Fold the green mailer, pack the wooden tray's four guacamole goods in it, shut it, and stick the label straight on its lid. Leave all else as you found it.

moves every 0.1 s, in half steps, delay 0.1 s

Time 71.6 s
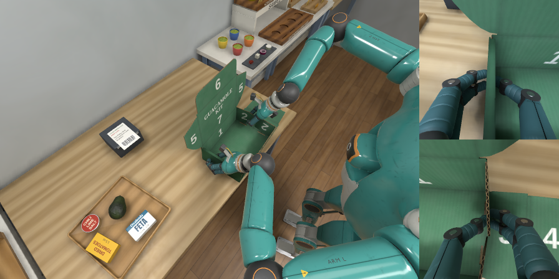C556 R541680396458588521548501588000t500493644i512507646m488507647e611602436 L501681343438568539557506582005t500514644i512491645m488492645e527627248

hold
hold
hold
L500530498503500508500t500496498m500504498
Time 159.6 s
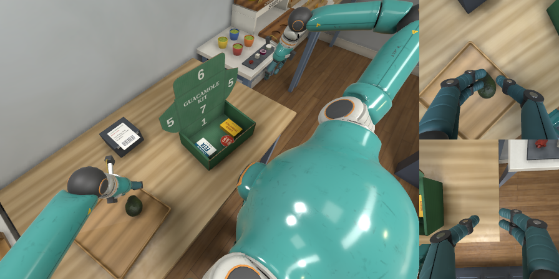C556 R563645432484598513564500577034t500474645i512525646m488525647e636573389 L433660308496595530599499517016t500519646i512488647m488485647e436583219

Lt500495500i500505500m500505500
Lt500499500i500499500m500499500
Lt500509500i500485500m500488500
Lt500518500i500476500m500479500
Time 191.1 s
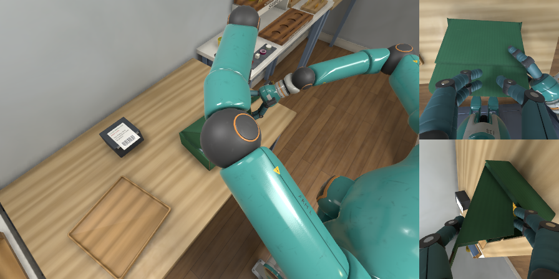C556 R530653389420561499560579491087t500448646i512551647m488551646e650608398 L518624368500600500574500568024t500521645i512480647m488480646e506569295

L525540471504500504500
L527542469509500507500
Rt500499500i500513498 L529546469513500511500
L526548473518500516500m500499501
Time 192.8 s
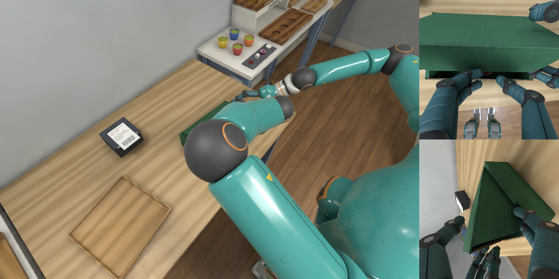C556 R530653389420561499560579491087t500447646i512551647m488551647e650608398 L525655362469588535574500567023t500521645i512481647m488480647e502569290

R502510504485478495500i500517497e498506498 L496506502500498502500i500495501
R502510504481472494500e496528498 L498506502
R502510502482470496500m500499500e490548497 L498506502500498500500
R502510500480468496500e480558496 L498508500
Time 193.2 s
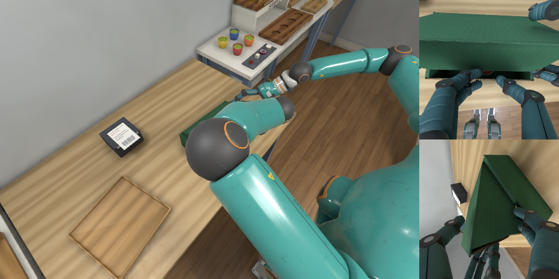C556 R530653389424562481564577494086t500447646i512551646m488550647e648612398 L525656361468588534573500568024t500521645i512479647m488480647e503569291

R500510502475462494500e461558496 L498502502500498500500
R498510504467454493500e433556494 L498504502
R498510504463448491500i500517498m500500499 L496504504i500499500
R498508502469450493500i500518498
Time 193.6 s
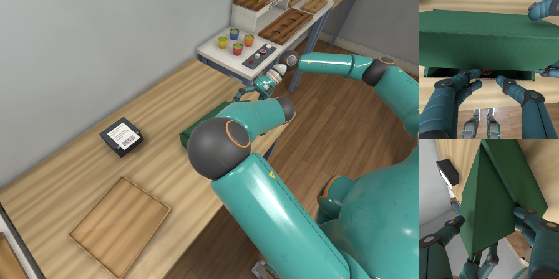C556 R530653390437558448568573499086t500447646i512550646m488550647e635622397 L525657361467588534572500569025t500521645i512478647m488480647e503569291

R496508498477454492500 L494502505
R498510496485458491500 L496502504i500500501
R499510488507468493500m500500501 L496506504
R502512480532476495500t500501500m500501501 L498512502i500501500
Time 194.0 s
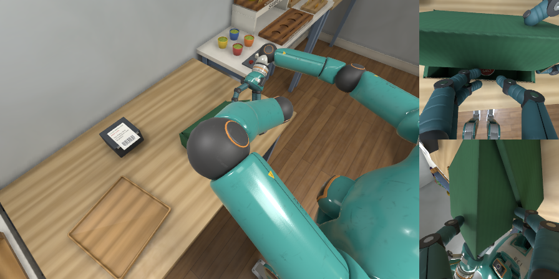C556 R530653389461553424571569512088t500446646i512552647m488551646e615621393 L524657362467588534572500569025t500521645i512478647m488480647e503569291

R504514476542482498500 L500516500i500501500
R506516479542486500500t500503500 L502520498i500502500
R506518481540490502500i500516497 L506518497
R506518483541492504500t500503500 L508514495
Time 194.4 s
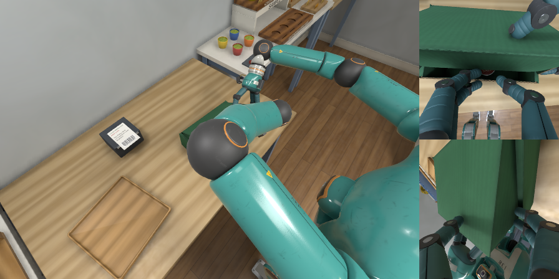C556 R530654384470574440569560539089t500446645i512552647m488552647e618615395 L524661361467588534572500569024t500521645i512479647m488480647e503571293

R507520485541494506500i500516497 L507512493i500501499
R507520487537494507500 L505508493
R505516493522496504500i500515498 L502504496
R504514500 L500502500
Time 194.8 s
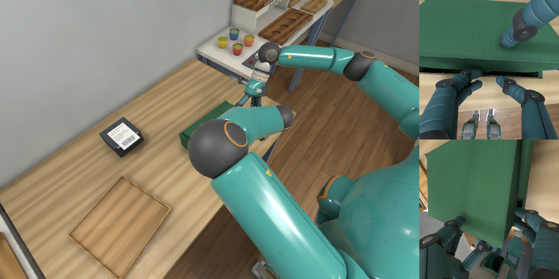C556 R531656381468586461566550557087t500448645i512553646m488552647e623611397 L526663360467588534572500569023t500521645i512481646m488480647e503572293

Ri500514498
R504512502500498498500t500500501
R504512502502498498500 L500498500i500499500m500499500
R506508503505498491500i500513498 L508494483
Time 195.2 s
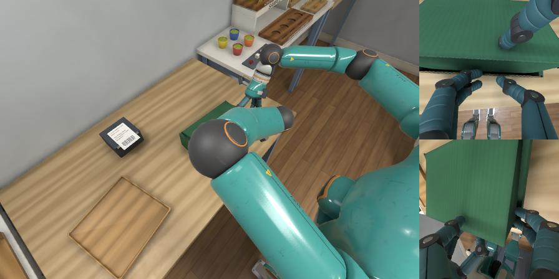C556 R531656382468587463566548558087t500448645i512553646m488552647e623611397 L526663360467588534572500569023t500521645i512480646m488480647e503572293

R509504507511498485500 L515488464500498500500
R509502505519500486500t500501500i500497500 L499484448500490498500
R508508503523500490500i500489502 L474482434500480498500
R506512499525500490500t500503500i500488502 L447482425498470500500
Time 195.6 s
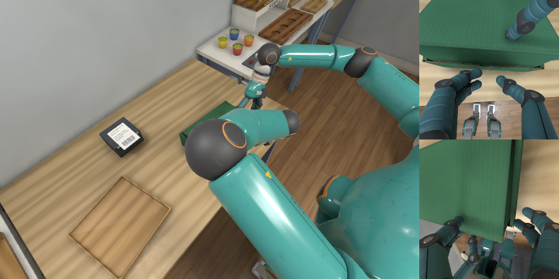C556 R532657383476593472569537562095t500445646i512562645m488552647e620607396 L527660351466588532569500573024t500521645i512480646m488479647e500568287

R502514496527500489500t500504500i500492501 L426480419498464500500e464476435
R499514494529500491500t500505500 L416478418498462500500e463476425
R499516494529500491500e489488495 L416478418500462502500e466480421
R499516494527502491500e473486492 L414480420502460504500e468488421
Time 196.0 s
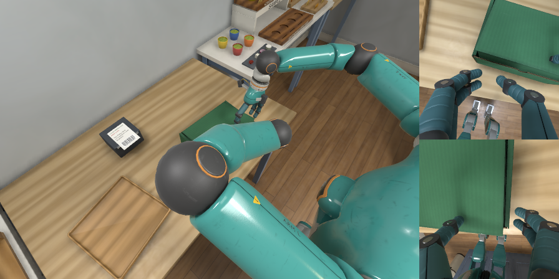C556 R533659382482598492571519568088t500447645i512552646m488552647e617604395 L510655333459588522547500588024t500521645i512480646m488479647e491563271

R499520494527502489500 L409484428506458503500e468498419
R497510494529500491500 L398484459520456504500e471506422
R499516492525500490500 L389496490532454503500e470522435
R498508496516500495500 L388502523542456500500e473530452
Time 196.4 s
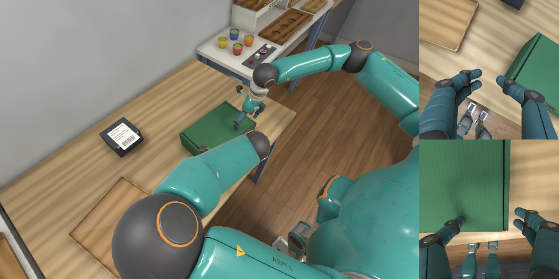C556 R533663381489599512572499569086t500449645i512552646m488552647e610601393 L489652320451585517516490598024t500521645i512480646m488479647e484565254

R500504500506500497500 L392508546548460499500
Rt500500501 L395508558552462497500
R500506502t500500501 L397510562552464495500
R500506500t500500501 L395512562554466493500e482546496
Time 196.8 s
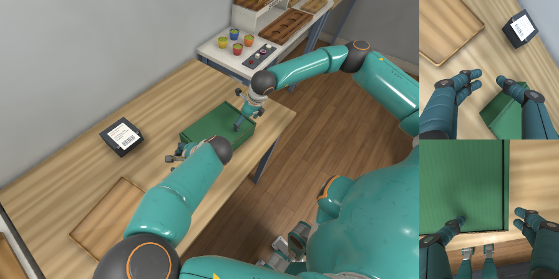C556 R533663381491598516572495569086t500449646i512552646m488552647e609601392 L465653330445578530486456589024t500521645i512480646m488479647e479574249

Rt500499500 L395512562555470491500e484546501
L395510562557472489500e484552505
Rt500498500 L399514562555472489500e485560511
Rt500498500 L415530554545478490500e488564521
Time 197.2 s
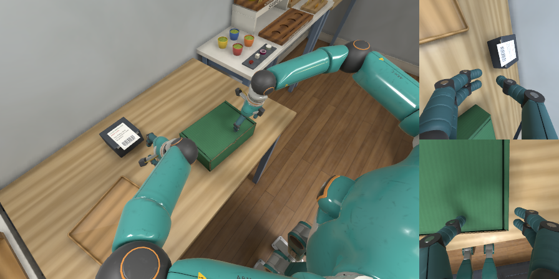C556 R533663381491598516573495569086t500449646i512552646m488552647e609601392 L442655343441566546464427558024t500521645i512480646m488479647e476585250

L436550544533486491500e490566527
Rt500497500 L461556532518494496500e494558527
L482554520506498499500e498544524
L495534511502500500500e501524514
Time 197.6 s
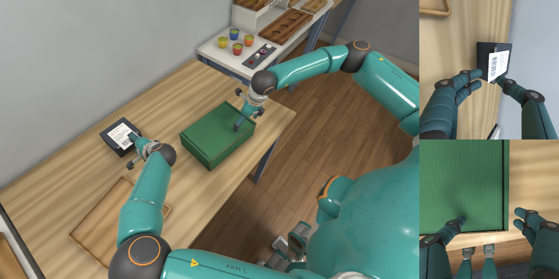C556 R533663381491598516573496569086t500449646i512552646m488552647e609601393 L430665351439559552456419539024t500521645i512480646m488479647e474597256

Rt500497500
Rt500497500 L500500502
Rt500497500
hold
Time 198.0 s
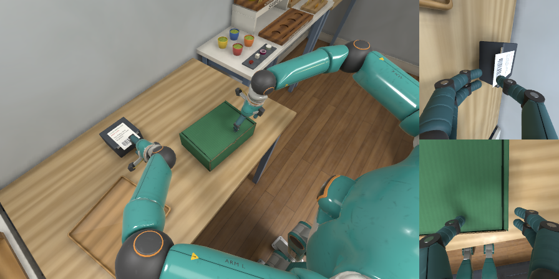C556 R533663381491598516573495569087t500448646i512552646m488552647e609601392 L429668352439559553456419539024t500521645i512480646m488479647e475598256

Rt500496500
hold
L500502502
hold
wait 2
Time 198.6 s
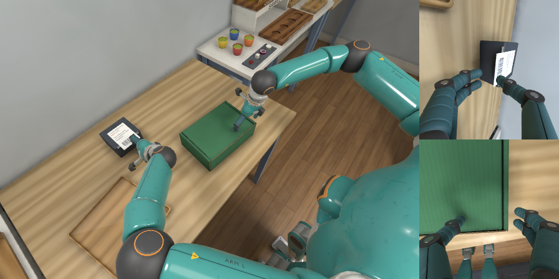C556 R533663381491598516573496569087t500448646i512552646m488552647e609601392 L429668352439559553456419539024t500521645i512480646m488479647e475598257

L481504512
Rt500496499 L464506521
L460506528
L466504527
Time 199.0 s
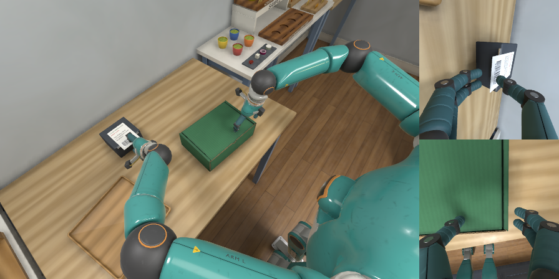C556 R533663381491598516573495569088t500447645i512552646m488552647e609601392 L424669356439559553456419539024t500521645i512480646m488479647e476600261

Rt500496500 L480500518
hold
hold
Lt500497500i500503500m500504500
Lt500496500i500504500m500505500
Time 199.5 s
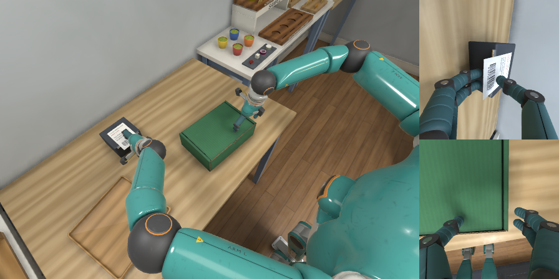C556 R533663381491598516573495569089t500446645i512552646m488552647e609601392 L421669358439559553456419539024t500521645i512480646m488479647e476601264

Rt500498501 Li500504500m500505500
Lt500496500i500504500m500505500
Lt500496500i500504500m500505500
Rt500498500 Lt500496500i500504500m500505500
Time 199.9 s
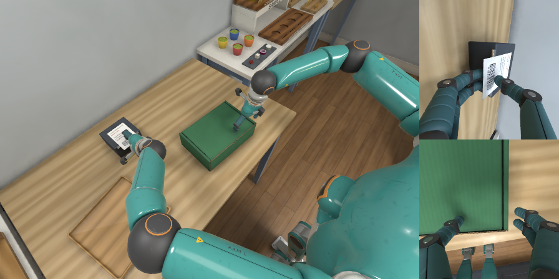C556 R533663381491598516573496569088t500447646i512552646m488552647e609601392 L421669358439559553456419539014t500516645i512484646m488485647e476601264

Rt500499500 Lt500496500i500504500m500505500
Lt500496500i500504500m500505500
Lt500496500i500504500m500505500
Lt500496500i500504500m500505500
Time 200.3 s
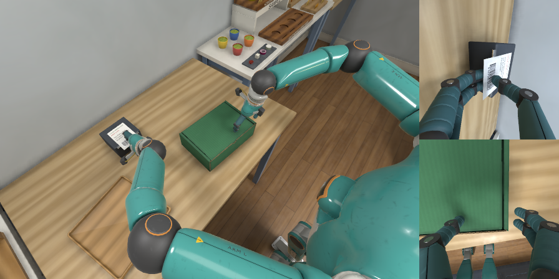C556 R533663381491598516573496569088t500447646i512552646m488552647e609601392 L421669358439559553456419539006t500512645i512488646m488490647e476601264

Lt500496500i500504500m500505499
Lt500501500i500505500m500501499
Lt500499500i500502500m500502499
Rt500499499 Lt500495498i500503499m500505498
